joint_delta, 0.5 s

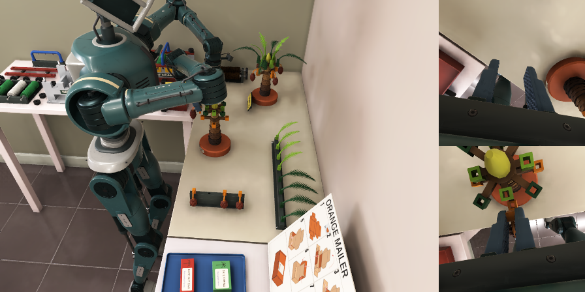R joints 99 -9 -97 114 -102 88 123, 278 104 1059, 32 1 -95, 1 -100 -1, 10. L joints 100 77 -112 133 83 -79 83, 318 295 1011, 0 0 -100, 45 -89 0, 35. Torso joints 495. Base. Camera 429 -978 1823, -5 75 -66, 100 7 0

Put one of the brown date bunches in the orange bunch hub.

R493506488490489490487491 B500500500
